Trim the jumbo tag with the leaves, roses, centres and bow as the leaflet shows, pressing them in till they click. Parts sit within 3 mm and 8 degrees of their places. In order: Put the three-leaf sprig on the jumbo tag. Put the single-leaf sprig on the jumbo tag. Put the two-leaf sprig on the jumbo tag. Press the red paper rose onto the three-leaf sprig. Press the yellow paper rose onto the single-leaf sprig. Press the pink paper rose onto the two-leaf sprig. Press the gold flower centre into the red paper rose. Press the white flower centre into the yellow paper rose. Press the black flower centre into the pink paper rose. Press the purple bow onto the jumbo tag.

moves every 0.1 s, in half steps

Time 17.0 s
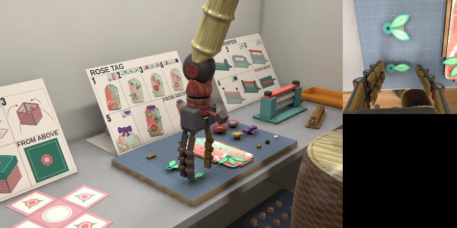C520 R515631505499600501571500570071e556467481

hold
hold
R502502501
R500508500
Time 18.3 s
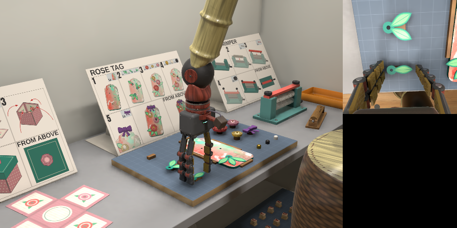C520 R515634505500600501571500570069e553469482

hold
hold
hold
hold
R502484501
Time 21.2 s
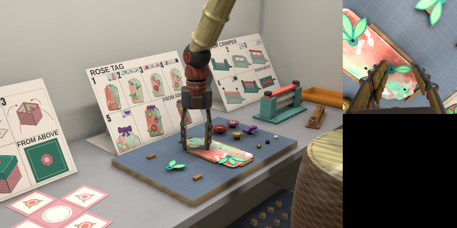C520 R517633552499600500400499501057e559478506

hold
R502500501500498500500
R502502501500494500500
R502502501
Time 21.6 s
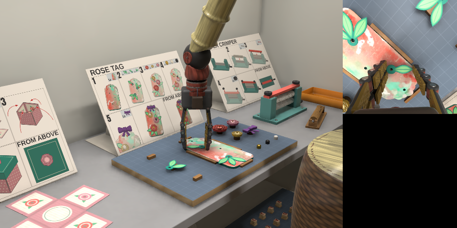C520 R517633552499600500400499499057e558478506

hold
hold
R503496499500500500508
hold
hold
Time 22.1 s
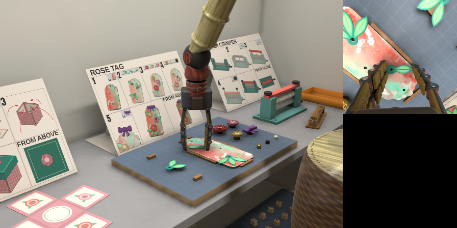C520 R517633552499600500400499498057e558478506

hold
hold
hold
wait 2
R503484499500500500495
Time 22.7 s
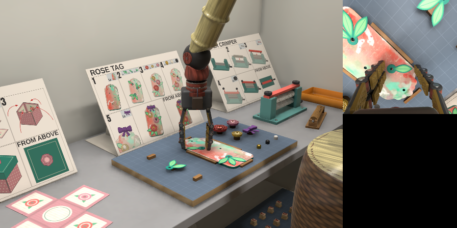C520 R517633552499600500400499498065e558478506

R501470498500502500500
R497456491500514500500
R494456477500530500500
R486466470500556500500
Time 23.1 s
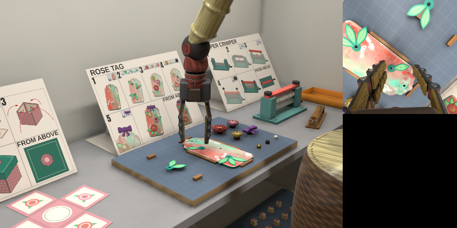C520 R515625549499600501401499513060e560474502

R484480466500580500500
R480492461498592499500
R478494457497596501500
R476494456499596502500
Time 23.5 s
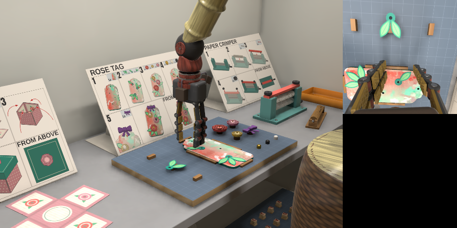C520 R510624541499600500429499571060e558472498

R477494454500596500500
R477496454500596500500
R477498454499598502500
R477498454499598502500
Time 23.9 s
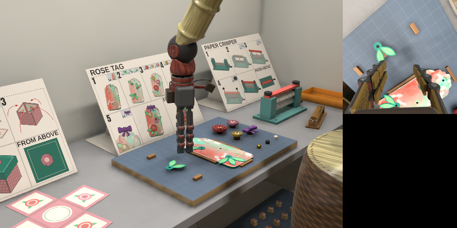C520 R505624532499600501491499600060e556471492

R477498454497596501500
R478500457497596501500
R480504461499594502500
R484510466500580500500
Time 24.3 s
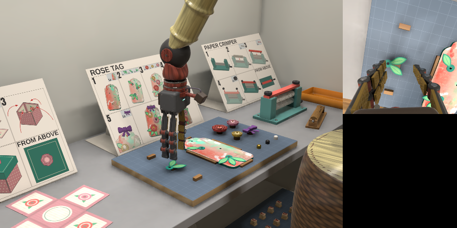C520 R500625523499600501555500583060e553471488

R487514472500560500500
R492522483499532502500
R498524492499512502500
R502516497
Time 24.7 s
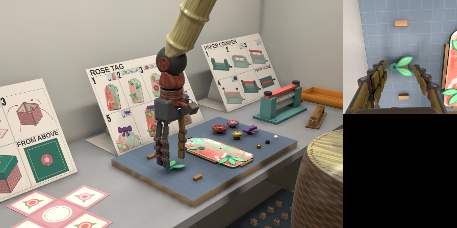C520 R498630520499600501571500570060e549474487

hold
hold
hold
hold
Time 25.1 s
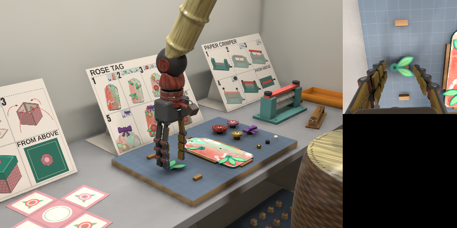C520 R498630520499600500571500570060e549474487

R503502499
R503508499
R503512499
R502510501
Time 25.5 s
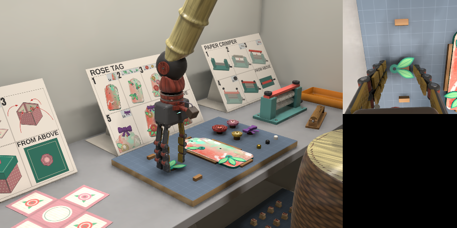C520 R498633520499600500571500570060e548475488

R503504499
R503500499
hold
hold
R502496501500500500484
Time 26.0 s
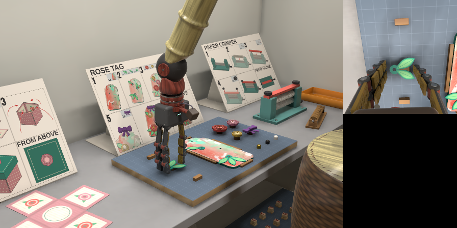C520 R498633520499600500571500570060e547476488

hold
R503496499
hold
hold
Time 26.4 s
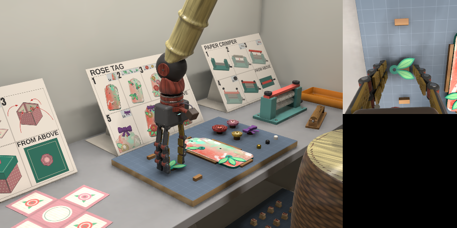C520 R498633520499600500571500570056e547476488

hold
hold
hold
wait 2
R503486499
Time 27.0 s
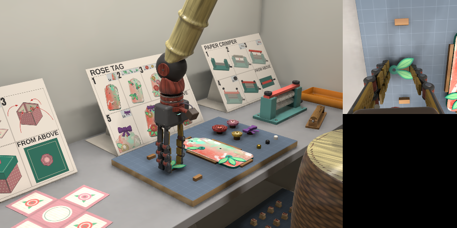C520 R498633520499600500571500570046e547476488

R505472503500498500500
R514456511499492502500
R528452523499482502500
R551464542500464500500
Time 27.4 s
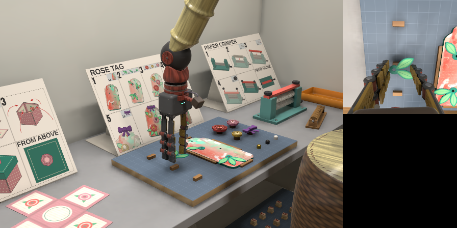C520 R501625523498600500564501576046e552471488

R566480559500446500500
R577492569500436500500
R577494573501434498500
R579498572503436499500
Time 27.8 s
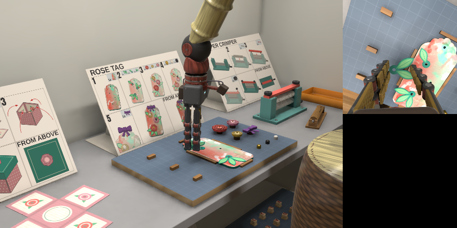C520 R517624537499600500525501597046e561469494

R578500571503436499500
R579502570503434499500
R574506566501438498500
R557520551501452498500
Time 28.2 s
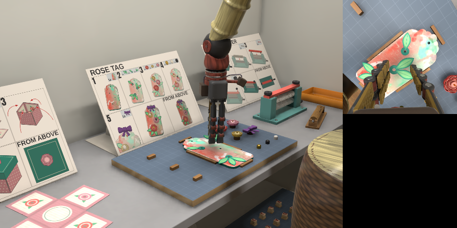C520 R532625551498600500481500598046e569469502

R538532534501470498500
R518536516503486499500
R506528506
R503514499
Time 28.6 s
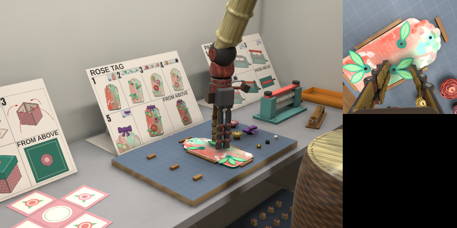C520 R535632555499600500471500596046e569474508

R501502498
R501496498500500500500
hold
hold
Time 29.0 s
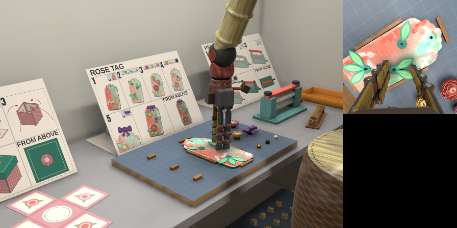C520 R535632555499600500471500596046e569474508

R502502501500502500500
R501506498500504500500
R501504498
hold
hold
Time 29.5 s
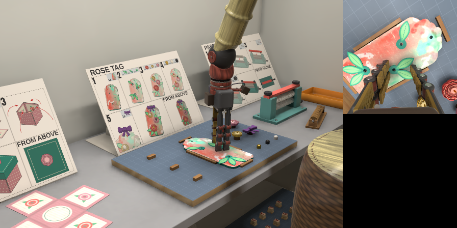C520 R535633555499600500473500596046e568475508

R503498499500500500507
hold
hold
hold
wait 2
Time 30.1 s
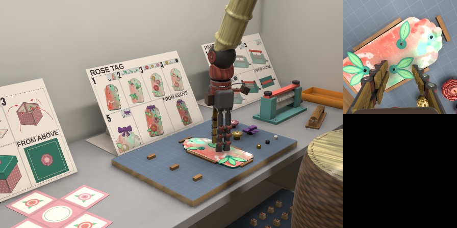C520 R535634555499600500473500596053e568475508

hold
hold
R501488498500500500510
R502476501
R503458509500504500500
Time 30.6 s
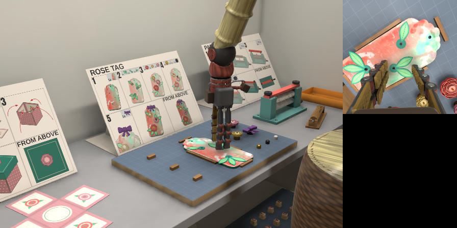C520 R535631555499600500473500596054e569474508

R506448520500512500500
R507456540500538500500
R509474560500562500500
R510488578500578500500
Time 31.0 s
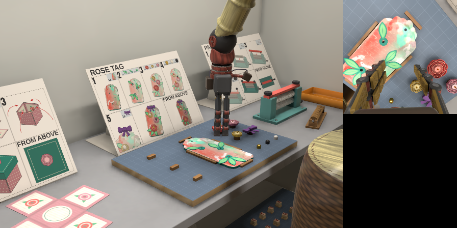C520 R537624564499600500505500600063e572471508

R511496586500582500500
R513498587500582500500
R513502580500578500500
R509504563500566500500
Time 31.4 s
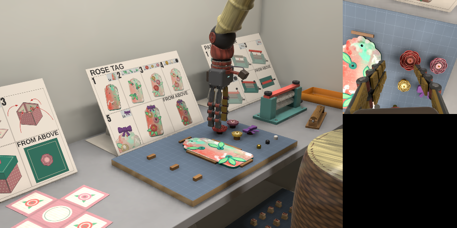C520 R539624582499600500558501581063e574477517

R507508545500550500500
R504512524503526499500
R501514513503508499500
R501508503
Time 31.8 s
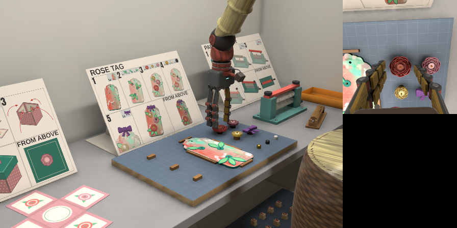C520 R540627587499600500571501570063e573481522

hold
R501496498
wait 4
R499496497
hold
hold
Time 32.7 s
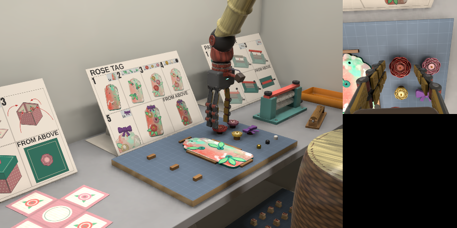C520 R540627587499600500571500570063e573482522

hold
R501506498
R501514498
R502520497
R503516499
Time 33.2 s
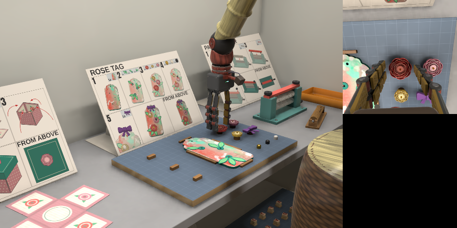C520 R540630587499600500571500570063e573484523

R504510498
hold
hold
R499496497
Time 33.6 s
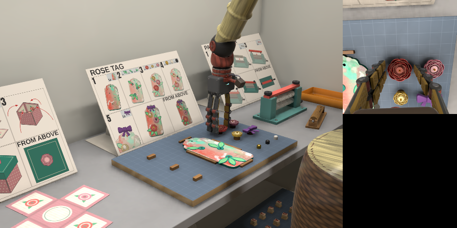C520 R540632587499600500571500570063e573484524

R499496497500500500476
hold
hold
hold
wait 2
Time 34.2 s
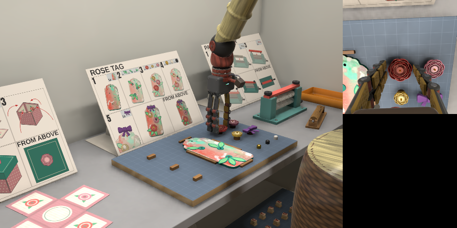C520 R540632587499600500571500571056e573484524

hold
hold
hold
hold
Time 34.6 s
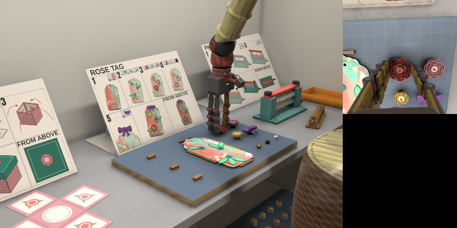C520 R540632587499600500571500571049e573484524

R501496498
R501486498
R502474497
R501456484
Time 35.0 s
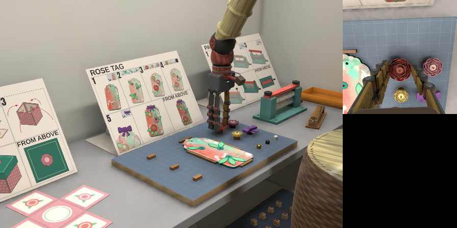C520 R540629587499600500571500571049e573483523

R501448465
R502458435
R503476410500500500500
R504490398
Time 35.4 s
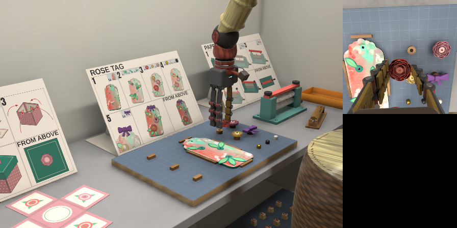C520 R540622573499600501571500570049e575474513

R501492398
R502498397
R502500397
R505502396
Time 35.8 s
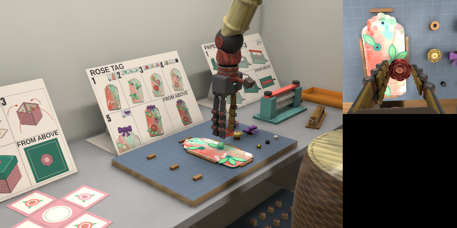C520 R540622552499600501571500570049e575467502

R504504401
R504518417
R503532440
R503536469
